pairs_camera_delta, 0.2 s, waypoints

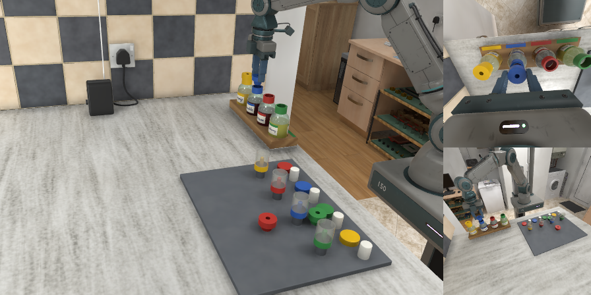R 118 -230 1370, -6 88 48, 35 47 -81, 39. Camera 603, 6 -88 -47

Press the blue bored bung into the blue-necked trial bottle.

position x=+0 y=+0 z=-1 rotation rx=+0.1 ry=+0.2 rz=-0.4 grip=-10
